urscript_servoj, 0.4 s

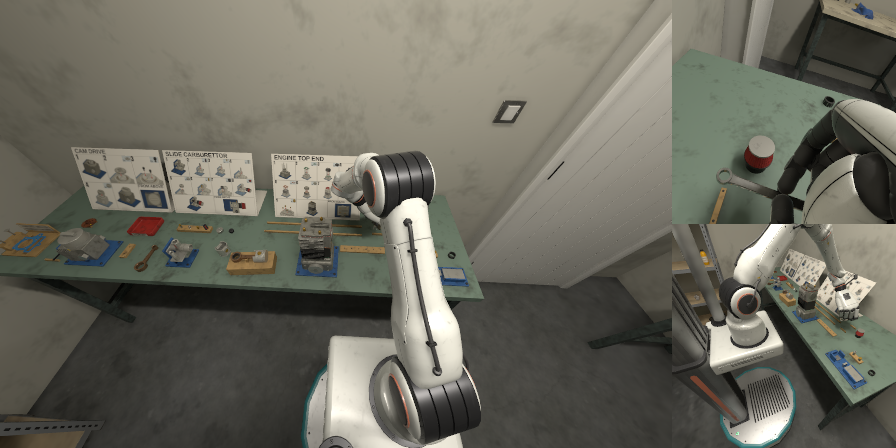R joints -16 43 91 -67 72 133, 694 13 888, 28 -6 -96, -21 -98 0, 0, tips 25 53 155, 26 77 157, 9 63 91, -15 60 81, -31 58 74. Torso joints 569. Base. Head 3 49. Camera 20 161 1632, 65 3 -76, 5 -100 0
servoj([-0.2782, 0.7499, 1.5951, -1.1664, 1.2611, 2.3215])
rq_move(255)
set_thumb([0.025, 0.053, 0.155])
set_index([0.026, 0.077, 0.157])
set_middle([0.009, 0.063, 0.091])
set_ring([-0.015, 0.060, 0.081])
set_little([-0.031, 0.058, 0.074])
set_torso([0.569])
set_base([0.000, 0.000, 0.0000])
set_head([0.0538, 0.8635])

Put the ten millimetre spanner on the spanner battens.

servoj([-0.2763, 0.8974, 1.4939, -1.1984, 1.2488, 2.3809])
set_thumb([0.026, 0.057, 0.152])
set_index([0.027, 0.073, 0.155])
set_ring([-0.015, 0.061, 0.081])
set_little([-0.030, 0.058, 0.074])
set_base([0.000, 0.000, -0.0002])
set_head([0.0562, 0.8636])
